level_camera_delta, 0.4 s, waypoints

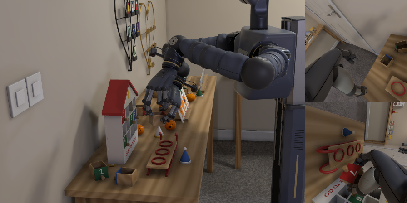R 17 526 1524, -67 74 -8, 29 17 -94, 46, tips 15 14 124, 24 76 125, 6 74 126, -10 42 56, -22 42 51. L 0 399 1239, 0 100 0, 65 0 76, 72, tips 15 -3 124, 24 -90 125, 7 -90 125, -10 -40 66, -21 -39 59. Base. Camera 667, -1 29 96, 100 4 0

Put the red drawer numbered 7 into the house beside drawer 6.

R437498427504554501485t502519497i500491499m500491498r500501499l501499501 L500500500t500500500i500500500m500500500r500500500l500500500 B500500500
